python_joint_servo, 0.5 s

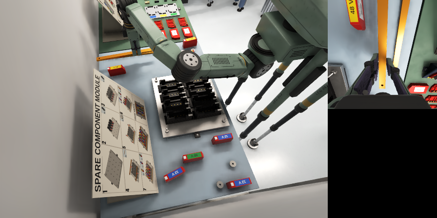R joints -13 104 78 75 79 105 113, 752 -251 940, 0 0 -100, 3 -100 0, 19. Torso joints 577. Base. Camera 734 491 1596, -8 -48 -87, -98 19 -2
arm.servo_j([-0.234, 1.815, 1.367, 1.312, 1.378, 1.826, 1.981])
arm.gripper.move(0.019)
torso.move(0.577)
base.move(0.000, 0.000, 0.000)

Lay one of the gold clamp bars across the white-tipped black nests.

arm.servo_j([-0.420, 1.921, 1.292, 1.488, 1.233, 1.860, 1.272])
arm.gripper.move(0.011)
